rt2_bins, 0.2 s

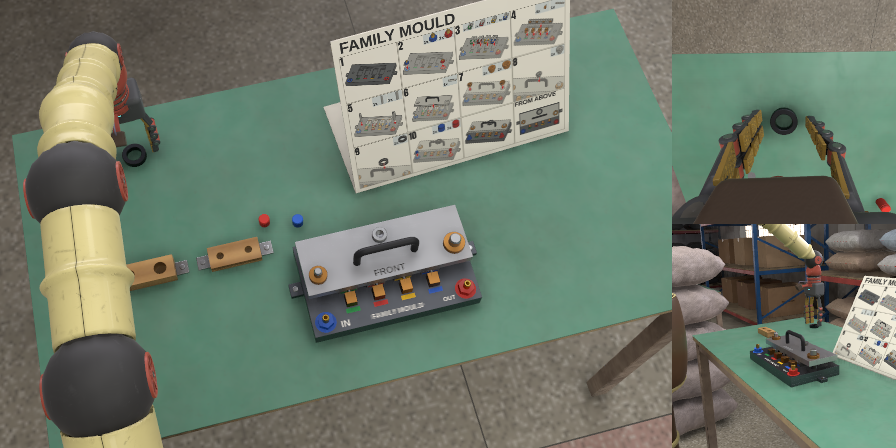R 745 -279 32, 0 1 -100, -30 -95 -1, 66. Base. Camera -99 -149 1433, 33 -23 -91, -56 -83 1

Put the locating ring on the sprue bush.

0 128 128 124 128 128 128 127 128 128 128
